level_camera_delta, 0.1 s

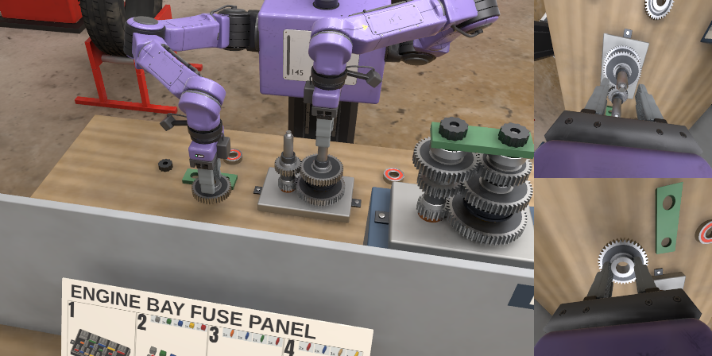R -132 765 864, 0 100 0, 20 0 98, 38. L 113 668 903, 0 100 0, -20 0 -98, 48. Base. Camera 1662, -1 66 75, 100 1 0

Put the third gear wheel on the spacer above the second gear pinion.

R524435508500500500490 L529473482500500500500 B500500500
